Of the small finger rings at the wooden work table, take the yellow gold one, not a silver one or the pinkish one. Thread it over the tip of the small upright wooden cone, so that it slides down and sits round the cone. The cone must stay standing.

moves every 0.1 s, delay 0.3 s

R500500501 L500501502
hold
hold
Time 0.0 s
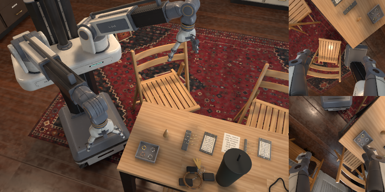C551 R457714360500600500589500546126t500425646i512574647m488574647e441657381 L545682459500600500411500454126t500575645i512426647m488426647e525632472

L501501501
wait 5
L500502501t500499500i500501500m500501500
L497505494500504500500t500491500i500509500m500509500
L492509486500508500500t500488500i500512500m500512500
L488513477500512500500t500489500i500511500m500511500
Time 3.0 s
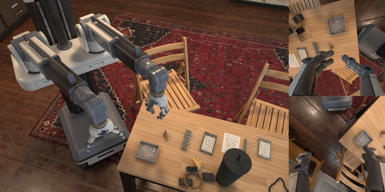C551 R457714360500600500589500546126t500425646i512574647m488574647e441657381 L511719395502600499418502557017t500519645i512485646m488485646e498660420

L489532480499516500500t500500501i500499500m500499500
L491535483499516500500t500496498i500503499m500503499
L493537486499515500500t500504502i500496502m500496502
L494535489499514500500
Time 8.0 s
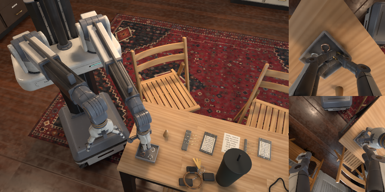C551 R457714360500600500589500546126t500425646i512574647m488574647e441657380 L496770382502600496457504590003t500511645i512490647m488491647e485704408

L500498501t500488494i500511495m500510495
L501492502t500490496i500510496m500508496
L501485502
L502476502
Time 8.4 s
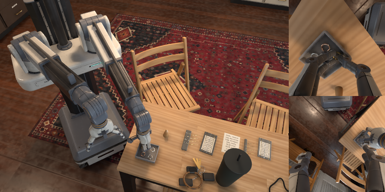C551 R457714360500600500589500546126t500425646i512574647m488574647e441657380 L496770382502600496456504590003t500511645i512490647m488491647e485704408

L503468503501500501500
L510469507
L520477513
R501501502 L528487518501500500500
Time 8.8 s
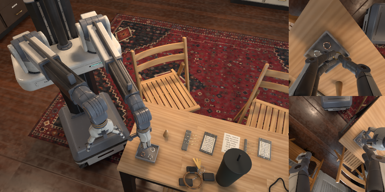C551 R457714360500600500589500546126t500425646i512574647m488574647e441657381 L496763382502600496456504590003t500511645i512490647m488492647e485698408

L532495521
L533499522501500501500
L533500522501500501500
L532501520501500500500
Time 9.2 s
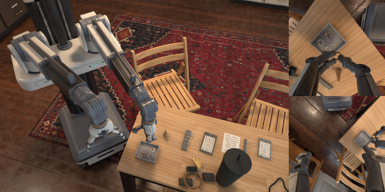C551 R457714360500600500589500546126t500425646i512574647m488574647e441657381 L504753387501600498456503590003t500511645i512490647m488492647e492689412

L528502518501500500500
L522504515501500500500
L515506511
L508506506
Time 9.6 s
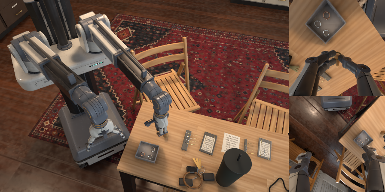C551 R457714360500600500589500546126t500425646i512574647m488574647e441657381 L518752395500600499456501590003t500511645i512490647m488492647e504689418

hold
hold
L500501501
hold
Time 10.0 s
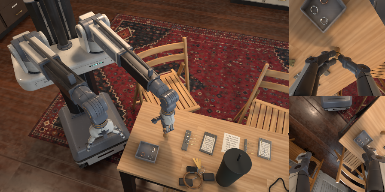C551 R457714360500600500589500546126t500425646i512574647m488574647e441657381 L524754399500600500456500590003t500511645i512490647m488492647e510691421

hold
L504502503
L507502505
L506503504
L502503502
L500505501
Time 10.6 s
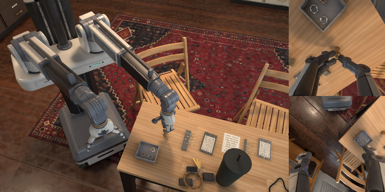C551 R457714360500600500589500546126t500425646i512574647m488574647e441657381 L525754400500600500456500590003t500511645i512490647m488492647e510691421

L500507501
L501507501
L501505501
hold
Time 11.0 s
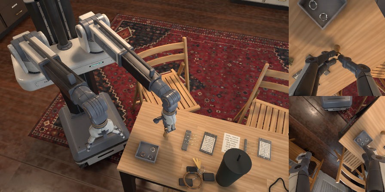C551 R457714360500600500589500546126t500425646i512574647m488574647e441657381 L526756400500600500456500590003t500511645i512490647m488492647e511692422

hold
L500501501
hold
hold
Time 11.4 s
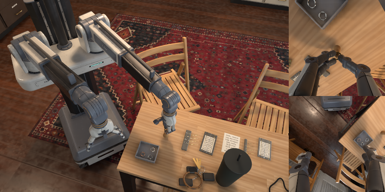C551 R457714360500600500589500546126t500425646i512574647m488574647e441657381 L526758400500600500456500590003t500511645i512490647m488492647e511694422

hold
Lt500491496i500508496m500507497
Lt500497498i500502498m500501498
Lt500504500i500496499m500495500
Lt500506500i500494500m500492500
Lt500507501i500493501
hold
Lt500501500i500498500
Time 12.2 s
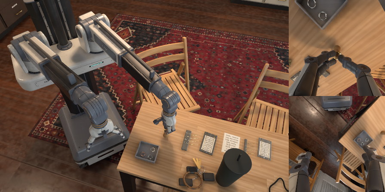C551 R457714360500600500589500546126t500425646i512574647m488574647e441657381 L526758400500600500456500590002t500511645i512490646m488492646e511694422

hold
L500499502t500508500i500492500m500492500
L500496502m500491500
L501490501i500493500
L501481501m500496500
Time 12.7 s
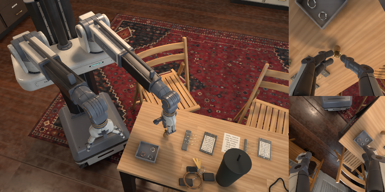C551 R457714360500600500589500546126t500425646i512574647m488574647e441657381 L526758400500600500456500590016t500517645i512484647m488484647e511694422

L500472501
L500464501t500501500
L500463501
L501466502
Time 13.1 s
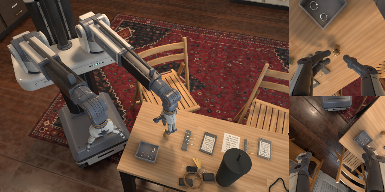C551 R457714360500600500589500546126t500425646i512574647m488574647e441657381 L526753400500600500456500590032t500525646i512476647m488476647e511690422

L501474502
L501484501
L500492501
L500497501
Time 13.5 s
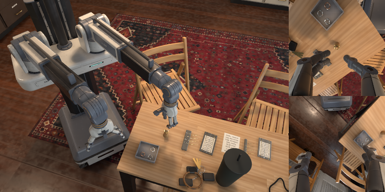C551 R457714360500600500589500546126t500425646i512574647m488574647e441657381 L526737400500600500456500590033t500526646i512476647m488475647e511677422

hold
hold
hold
hold
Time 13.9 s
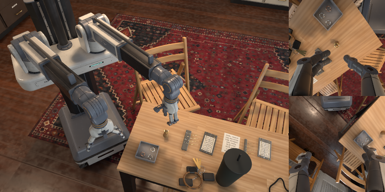C551 R457714360500600500589500546126t500425646i512574647m488574647e441657381 L526732401500600500456500590033t500526646i512476647m488475647e511673422

hold
L501502501
hold
hold
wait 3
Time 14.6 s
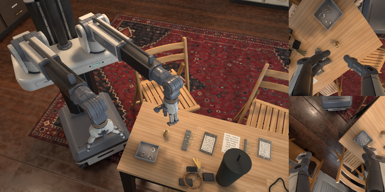C551 R457714360500600500589500546126t500425646i512574647m488574647e441657381 L526733400500600500456500590033t500526646i512476647m488475647e511673422

hold
hold
hold
hold
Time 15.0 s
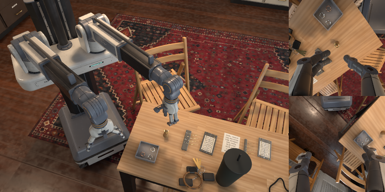C551 R457714360500600500589500546126t500425646i512574647m488574647e441657381 L526733400500600500456500590033t500526646i512476647m488475647e511673422

hold
hold
hold
hold
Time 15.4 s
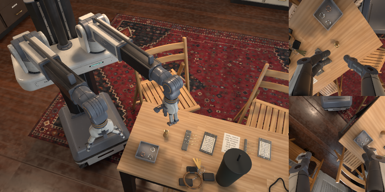C551 R457714360500600500589500546126t500425646i512574647m488574647e441657381 L526733400500600500456500590033t500526646i512476647m488475647e511673422

done
